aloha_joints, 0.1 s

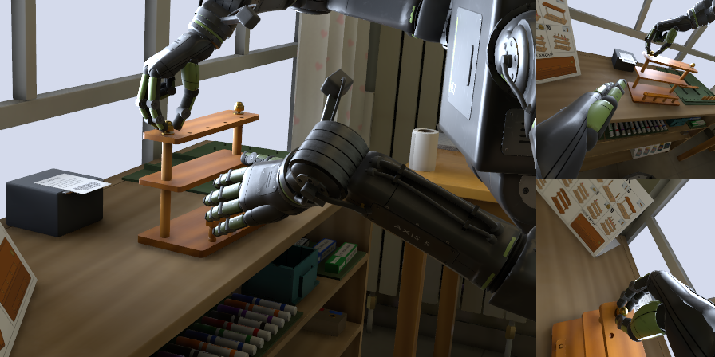R joints 99 35 -95 104 70 -63 50, 524 -65 201, -1 -1 -100, 91 42 -1, 10, tips 15 37 124, 24 61 125, 6 63 125, -10 41 57, -22 41 52. L joints -5 51 11 122 103 -72 21, 336 203 158, -34 -75 -57, -93 37 7, 30, tips 56 -104 74, 27 -144 97, 4 -154 102, -18 -145 98, -40 -123 85. Torso joints 384. Base. Camera 372 1247 469, 0 -97 -26, -100 -1 6
[-0.087, 0.887, 0.193, 2.121, 1.789, -1.263, 0.367, 0.31, 0.056, -0.104, 0.074, 0.027, -0.144, 0.097, 0.004, -0.154, 0.102, -0.018, -0.145, 0.098, -0.040, -0.123, 0.085, 1.729, 0.618, -1.660, 1.811, 1.221, -1.097, 0.872, 0.10, 0.015, 0.037, 0.124, 0.024, 0.061, 0.125, 0.006, 0.063, 0.125, -0.010, 0.041, 0.057, -0.022, 0.041, 0.052, 0.384, 0.000, 0.000, 0.000]

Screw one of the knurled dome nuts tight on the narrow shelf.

[-0.089, 0.886, 0.193, 2.121, 1.788, -1.263, 0.364, 0.31, 0.056, -0.104, 0.075, 0.027, -0.144, 0.097, 0.004, -0.154, 0.102, -0.018, -0.145, 0.097, -0.040, -0.124, 0.084, 1.766, 0.495, -1.701, 1.819, 1.093, -1.371, 1.412, 0.00, 0.016, 0.046, 0.121, 0.023, 0.057, 0.123, 0.006, 0.058, 0.123, -0.010, 0.042, 0.057, -0.021, 0.041, 0.051, 0.385, 0.000, 0.000, 0.000]
